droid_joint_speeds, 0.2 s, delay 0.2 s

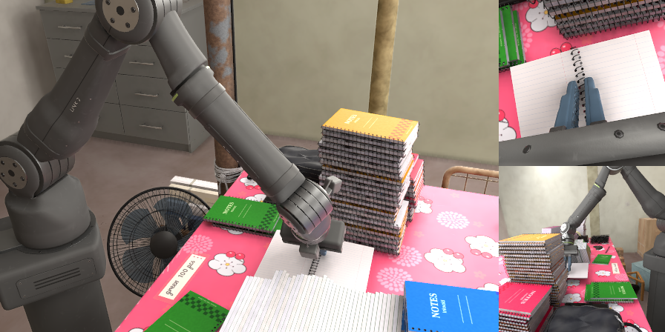R joints 48 48 88 45 54 58, 479 -322 54, 42 39 -82, 68 -73 1, 10. Camera 14 -957 679, 39 78 -48, 89 -46 -4

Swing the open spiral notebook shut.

[0.03, -0.25, 0.53, -0.24, 0.16, -0.62, 1.00]
